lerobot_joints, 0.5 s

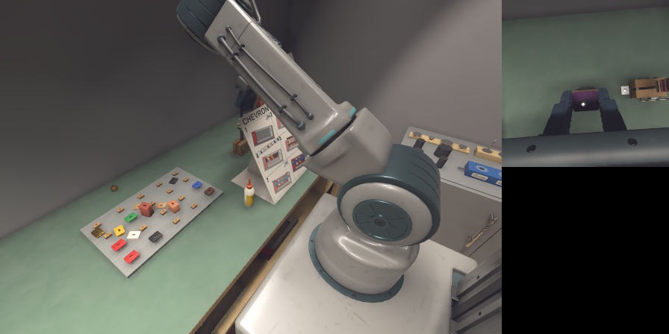R joints -3 57 -67 94 -94 -64 -89, 597 -336 224, 47 -1 -88, -1 -100 1, 30. Torso joints 586. Base. Camera 82 300 562, 46 -63 -62, -80 -60 1
{"j1.pos": -3.3, "j2.pos": 57.0, "j3.pos": -66.8, "j4.pos": 94.2, "j5.pos": -93.5, "j6.pos": -64.4, "j7.pos": -89.5, "grip.pos": 27, "t1.pos": 585.9, "forward.pos": 0.0, "left.pos": 0.0, "turn_left.pos": 0.0}

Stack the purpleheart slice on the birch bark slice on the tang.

{"j1.pos": -1.6, "j2.pos": 61.8, "j3.pos": -62.3, "j4.pos": 95.8, "j5.pos": -86.9, "j6.pos": -61.0, "j7.pos": -95.1, "grip.pos": 18, "t1.pos": 585.3, "forward.pos": 0.0, "left.pos": 0.0, "turn_left.pos": 0.0}
